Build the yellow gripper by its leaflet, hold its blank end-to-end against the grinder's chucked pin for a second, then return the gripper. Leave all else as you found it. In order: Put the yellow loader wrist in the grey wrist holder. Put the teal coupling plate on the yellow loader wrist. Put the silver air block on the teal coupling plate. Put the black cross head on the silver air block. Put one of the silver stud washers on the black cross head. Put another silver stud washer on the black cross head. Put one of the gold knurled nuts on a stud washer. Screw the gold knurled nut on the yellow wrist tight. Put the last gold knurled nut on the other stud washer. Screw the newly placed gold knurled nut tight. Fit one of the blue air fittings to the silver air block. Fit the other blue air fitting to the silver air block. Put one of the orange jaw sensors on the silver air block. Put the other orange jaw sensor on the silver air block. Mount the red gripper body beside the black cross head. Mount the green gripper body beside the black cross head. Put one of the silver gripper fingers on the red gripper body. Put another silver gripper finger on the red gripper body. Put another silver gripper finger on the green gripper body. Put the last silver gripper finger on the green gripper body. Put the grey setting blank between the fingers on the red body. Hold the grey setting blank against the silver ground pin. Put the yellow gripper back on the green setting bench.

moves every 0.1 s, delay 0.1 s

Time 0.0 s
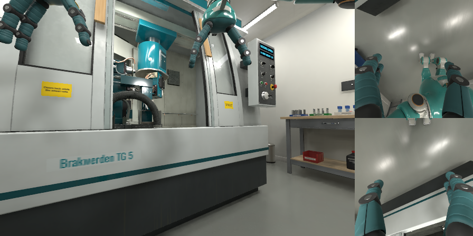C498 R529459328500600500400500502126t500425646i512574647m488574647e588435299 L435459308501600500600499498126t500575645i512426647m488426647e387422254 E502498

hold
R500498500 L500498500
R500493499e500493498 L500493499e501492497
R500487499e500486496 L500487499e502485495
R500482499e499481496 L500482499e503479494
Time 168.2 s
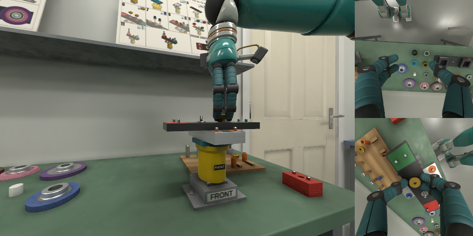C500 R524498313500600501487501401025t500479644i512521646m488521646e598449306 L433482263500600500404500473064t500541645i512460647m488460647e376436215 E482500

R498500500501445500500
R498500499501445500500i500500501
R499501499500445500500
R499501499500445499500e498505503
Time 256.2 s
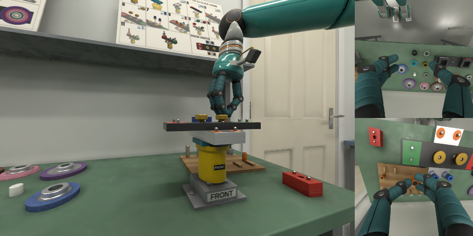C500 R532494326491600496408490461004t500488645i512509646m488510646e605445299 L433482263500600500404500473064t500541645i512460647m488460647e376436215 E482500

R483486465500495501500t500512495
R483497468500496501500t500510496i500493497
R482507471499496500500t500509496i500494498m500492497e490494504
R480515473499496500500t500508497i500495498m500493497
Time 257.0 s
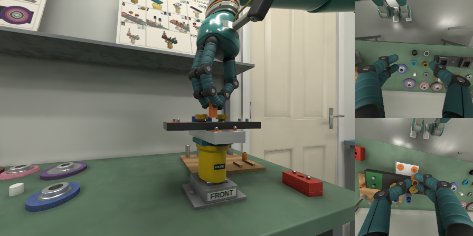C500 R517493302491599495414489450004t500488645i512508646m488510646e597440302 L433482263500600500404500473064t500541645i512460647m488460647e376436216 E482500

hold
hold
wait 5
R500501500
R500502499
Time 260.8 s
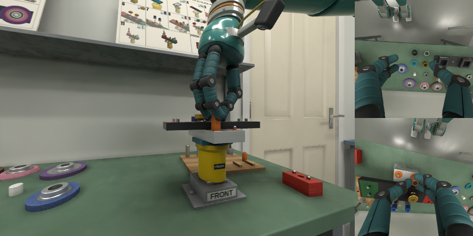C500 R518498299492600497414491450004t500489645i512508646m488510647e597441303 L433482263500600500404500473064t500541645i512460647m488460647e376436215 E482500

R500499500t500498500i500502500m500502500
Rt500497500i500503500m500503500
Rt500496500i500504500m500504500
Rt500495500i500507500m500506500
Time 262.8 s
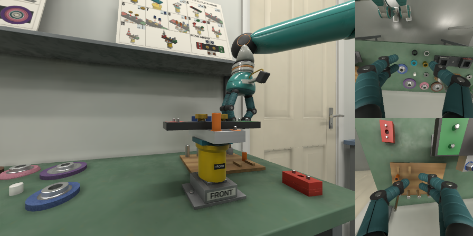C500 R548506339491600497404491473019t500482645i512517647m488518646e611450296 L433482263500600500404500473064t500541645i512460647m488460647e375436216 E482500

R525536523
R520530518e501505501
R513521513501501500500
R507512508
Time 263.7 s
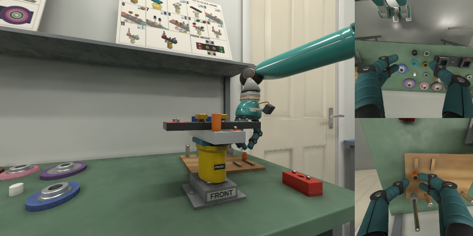C500 R559523350491600497404491473019t500482645i512517647m488518646e613455296 L433482263500600500404500473064t500541645i512460647m488460647e376436216 E482500

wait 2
R499502500
R498504500
R498507500500500499500
R498509500
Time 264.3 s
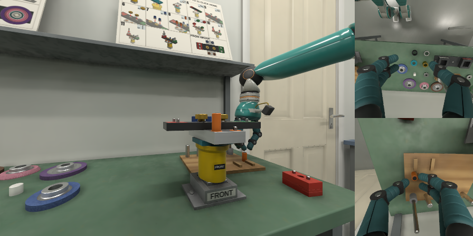C500 R558524350491600498404491473019t500482645i512517647m488518646e612455296 L433482263500600500404500473064t500541645i512460647m488460647e376436216 E482500

R499511500
R500511500
R500509500
R500505500
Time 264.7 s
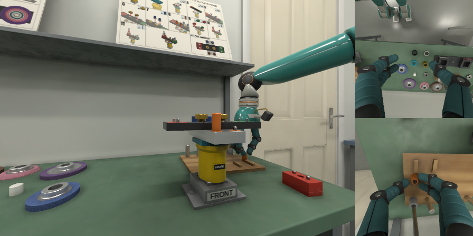C500 R558529350492600497404492473019t500482645i512517647m488518646e612456297 L433482263500600500404500473064t500541645i512460647m488460647e376436216 E482500

R500502500
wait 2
Rt500505500i500495500m500496500
hold
Rt500505500i500495500m500496500
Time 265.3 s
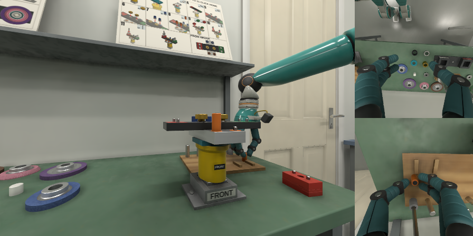C500 R558529350492600498404492473015t500484645i512515647m488516646e612456298 L433482263500600500404500473064t500541645i512460647m488460647e376436216 E482500

Rt500505500i500495500m500496500
Rt500505500i500495500m500496500
Rt500501500i500497500m500496500
Ri500500499m500498500
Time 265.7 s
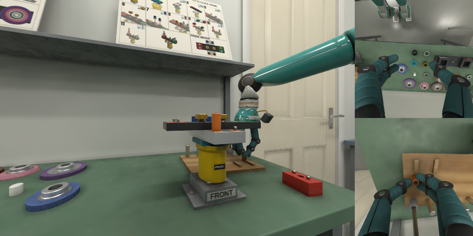C500 R558529350492600498404492473007t500488646i512511647m488512647e612456298 L433482263500600500404500473064t500541645i512460647m488460647e376436216 E482500

Rt500506498i500495498m500497499
Rt500512495i500492497m500495498
Rm500494497
R500497500i500492497
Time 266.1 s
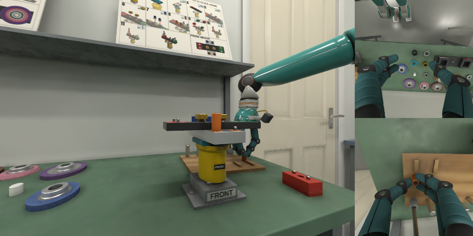C500 R558529350492600498404492473005t500489646i512511647m488511647e612456298 L433482263500600500404500473064t500541645i512460647m488460647e376436216 E482500

R500492500i500491497m500494497
R499485498m500494498
R498480494
R495472488
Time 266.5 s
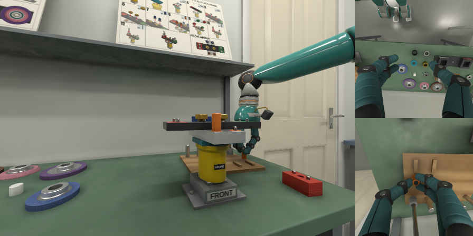C500 R558526350492600498404492473003t500490645i512510647m488511646e612456297 L433482263500600500404500473064t500541645i512460647m488460647e376436216 E482500

R492462481500500501500
R489455473
R486454468
R483455463499500500500t500511495i500490496m500493497
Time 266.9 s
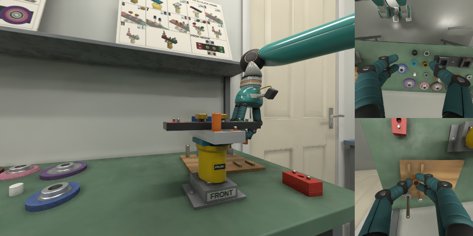C500 R555511342491600498404491473003t500490645i512510647m488511646e615452293 L433482263500600500404500473064t500541645i512460647m488460647e376436216 E482500

R481459460t500512495i500489496m500492497
R478465459499500501500t500512494i500489495m500491496e498486495
R476473460
R473483461
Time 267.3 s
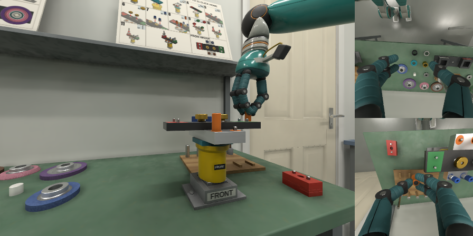C500 R547493325491600498404491473003t500490645i512510647m488510646e616447289 L433482263500600500404500473064t500541645i512460647m488460647e376436216 E482500

R471495465
R468504469
R467511472499500501500
R472512478
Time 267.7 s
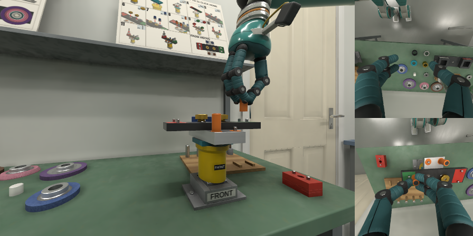C500 R534490309491600498404491473003t500490645i512510647m488510646e611443293 L433482263500600500404500473064t500541645i512460647m488460647e376436216 E482500

R481510486
R490506493
hold
R499500500
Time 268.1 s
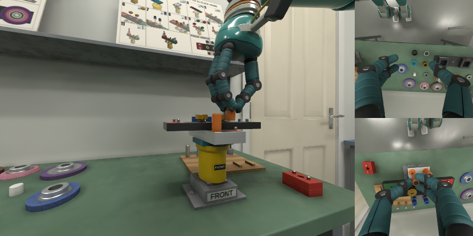C500 R526494303491600498404490474003t500490645i512510647m488510646e605442297 L433482263500600500404500473064t500541645i512460647m488460647e376436216 E482500

hold
hold
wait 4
R501501499
R501501499499500500500
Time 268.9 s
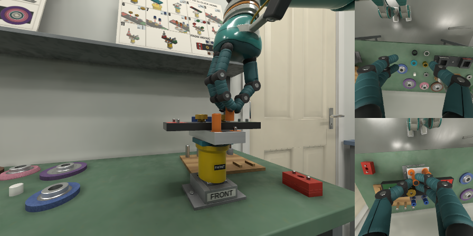C500 R526494303490599497404490474003t500490645i512510647m488510646e605442298 L433482263500600500404500473064t500541645i512460647m488460647e376436215 E482500

R502502499
R503503499499500500500
R504504498499500500500
R503504498499500500500
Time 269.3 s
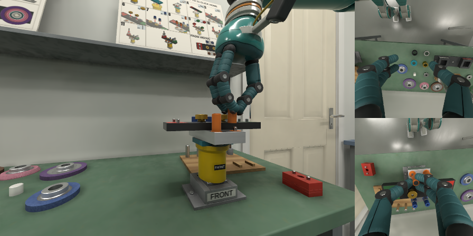C500 R527495302490599496404489474003t500490645i512510647m488510646e606443297 L433482263500600500404500473064t500541645i512460647m488460647e376436215 E482500

R502505499499500500500
R502505500
R501506500
R500506500
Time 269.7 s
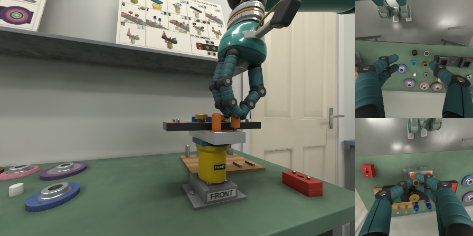C500 R528498302490599495404489474003t500490645i512510647m488510646e607444297 L433482263500600500404500473064t500541645i512460647m488460647e376436215 E482500

R500506500
R500505500
R500506500
R500500500
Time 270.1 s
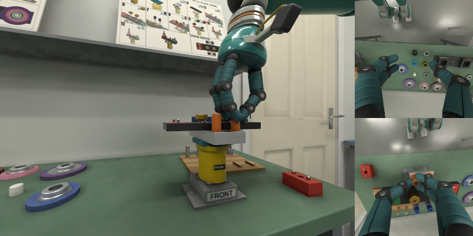C500 R527499302490599495404489474002t500491645i512510646m488510645e607445297 L433482263500600500404500473064t500541645i512460647m488460647e376436216 E482500

hold
hold
hold
hold
hold
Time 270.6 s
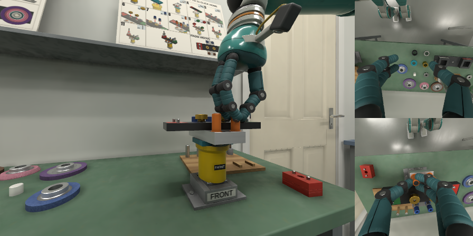C500 R527499302490599495404489474002t500491645i512510646m488510646e607445297 L433482263500600500404500473064t500541645i512460647m488460647e376436216 E482500

R500498500t500508497i500491497m500495498
R500497500
hold
Rt500510496i500490496m500494498
Rt500512495i500489495m500493497
Ri500488495m500492497
Rt500509496i500491496m500494497
Rt500503499i500497499m500498499
R500499499t500499500i500501500m500501500
Rt500498500i500502500m500502500
Rt500497500i500503500m500503500
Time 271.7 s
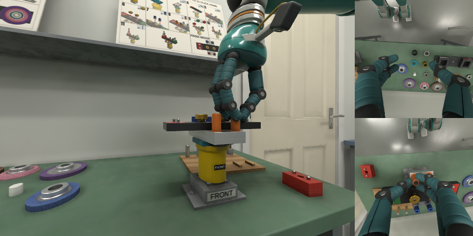C500 R527498302490599495404489474005t500489646i512511647m488511646e607444297 L433482263500600500404500473064t500541645i512460647m488460647e376436215 E482500

Rt500496500i500504500m500505500
R500499500t500494500i500506500m500507500
R500494500m500507500
R501488500i500503500m500502501
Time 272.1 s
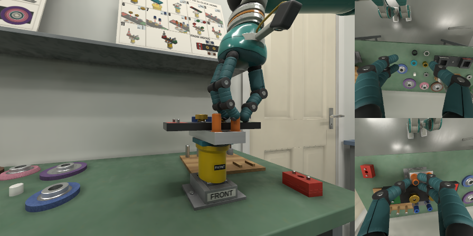C500 R527498302490599495404489474016t500484646i512516647m488517646e607444297 L433482263500600500404500473064t500541645i512460647m488460647e376436215 E482500

R503485500i500501500
R506486500m500498500
R516491499500501499500
R526498499501502498500
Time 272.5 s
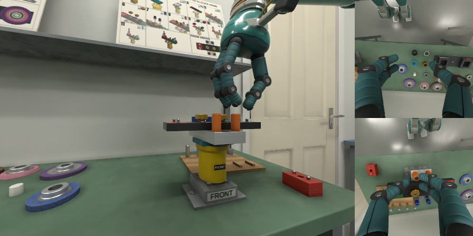C500 R530492301490599495404489474019t500482646i512518647m488518647e608443295 L433482263500600500404500473064t500541645i512460647m488460647e376436215 E482500

R539509500501503497500
R547520502501503497500
R550529505501503497500
R548534508501504497500
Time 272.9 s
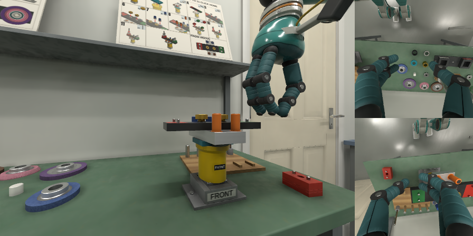C500 R547497302493600497403493478019t500482646i512518647m488517647e619447285 L433482263501600500404500473064t500541645i512460647m488460647e375436215 E482500

R542540514502504496500
R535544519502504496500
R528543521501503497500
R521537520501503497500
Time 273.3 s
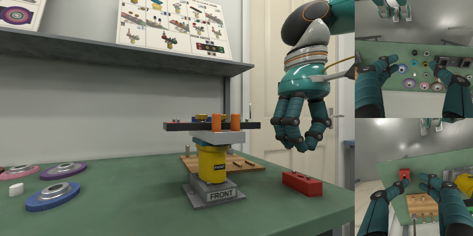C500 R564515308498600499401498483019t500482646i512518647m488517647e628451271 L433482263501600500404500473064t500541645i512460647m488460647e376436215 E482500

R514527515
R508516509
R503507504
hold
